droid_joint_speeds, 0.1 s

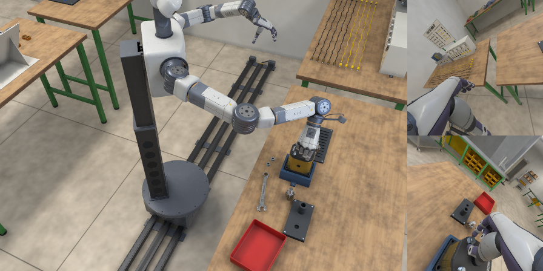R joints 78 48 -79 57 53 -112 128, 582 -529 181, 0 0 -100, -56 -83 0, 9, tips 15 30 124, 16 63 125, 6 43 74, -10 40 66, -21 39 59. L joints 69 45 -52 108 52 -93 49, 591 205 297, 0 0 -100, -100 0 0, 96, tips 15 12 123, 21 -106 124, 4 -106 125, -13 -107 122, -28 -104 102. Torso joints 815. Base. Camera 9 -1438 1372, 9 68 -73, 99 -17 -3

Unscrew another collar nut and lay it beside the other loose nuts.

[0.00, 0.01, -0.02, 0.02, -0.02, 0.03, -0.07, 0.96, 0.000, 0.017, 0.000, 0.001, -0.018, 0.001, 0.000, 0.000, 0.000, 0.000, 0.000, 0.000, 0.000, 0.000, 0.000, 0.00, -0.01, -0.01, -0.02, -0.01, 0.00, 0.00, 0.00, 0.000, 0.000, 0.000, 0.000, 0.000, 0.000, 0.000, 0.000, 0.000, 0.000, 0.000, 0.000, 0.000, 0.000, 0.000, 0.000, 0.000, 0.000, 0.00]
